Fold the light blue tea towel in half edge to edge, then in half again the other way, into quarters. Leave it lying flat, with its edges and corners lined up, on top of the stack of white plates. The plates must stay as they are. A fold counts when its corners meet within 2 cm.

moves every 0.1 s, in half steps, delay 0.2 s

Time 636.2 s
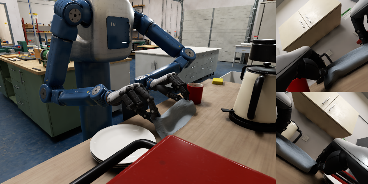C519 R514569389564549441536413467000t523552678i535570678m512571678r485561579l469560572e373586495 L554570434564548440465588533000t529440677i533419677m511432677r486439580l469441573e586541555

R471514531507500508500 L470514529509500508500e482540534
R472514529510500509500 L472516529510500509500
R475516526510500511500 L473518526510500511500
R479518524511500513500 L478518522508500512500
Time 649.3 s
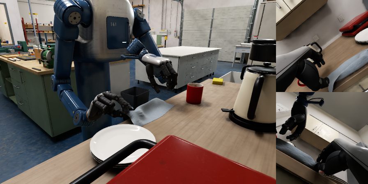C519 R489575412582507444506400496015t522548676i534586678m510584677r486559587l469556579e371580530 L532563448527592472437539567045t522467676i534401678m509400678r486442593l469445585e554573566

R496494506499502498500m500506501r500500503e487496494 L488496470506512506500t500501500i500502500m500502500r500501500l501500500
R493496511t500501500r500500503e485494499 L487496469506514506500t500498500m500504500
R483494519500502500500m500499500r500500503e474488505 L486498467506516506500t500496500i500502500m500502500r500500501l500500501
R476494527500504500500r500499502e463480509 L486496465506518506500t501483496i499508498m500507498r500499497l500499497
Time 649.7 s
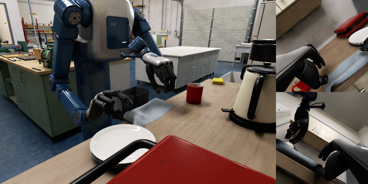C519 R489575413582507443505400496037t521537677i533595678m509596678r486558591l470555584e368579529 L529563442521594474441534574037t522462676i534405678m509404677r486443592l470445584e555571561

R467496534500504500500r500499502e454476514 L483496463507520508500t500500501i500500501m500500501r500500501l500500501
R466496537498504501500e459474516 L483494463507520508500i500498501l500500501
R479496524e474484509 L490496476504512505500
R493498511e492494501 Lm500499500
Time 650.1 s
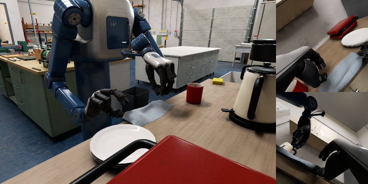C519 R483574418580507440506400495036t521538677i533596678m509595678r486557594l470555584e359573533 L526563434514597478451526583027t522456675i533408678m509407677r486443593l470444584e556568554

Re501502496
hold
hold
hold
